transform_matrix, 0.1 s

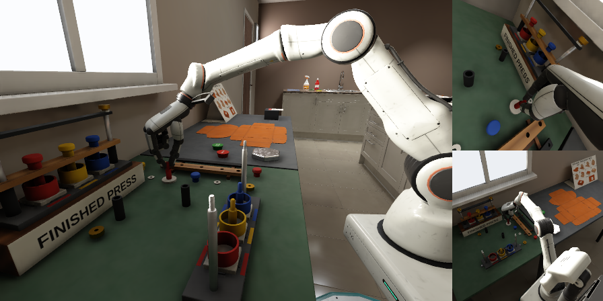R 731 -203 69, 0 0 -100, 88 47 0, 0, tips 21 53 176, 23 78 178, 9 62 93, -14 58 82, -30 57 75. Base. Camera 509 453 337, 4 -94 -33, -100 -4 0
matrix: -0.473 0.881 0.001 0.731 0.881 0.473 -0.003 -0.203 -0.004 0.000 -1.000 0.069; gripper: 0.000; thumb: 0.021 0.053 0.176; index: 0.023 0.078 0.178; middle: 0.009 0.062 0.093; ring: -0.014 0.058 0.082; little: -0.030 0.057 0.075
base: 0.000 0.000 0.000

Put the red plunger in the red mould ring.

matrix: -0.473 0.881 0.002 0.729 0.881 0.473 -0.004 -0.199 -0.004 0.000 -1.000 0.081; thumb: 0.022 0.063 0.173; index: 0.025 0.068 0.175; middle: 0.009 0.063 0.090; ring: -0.014 0.060 0.080; little: -0.030 0.058 0.073
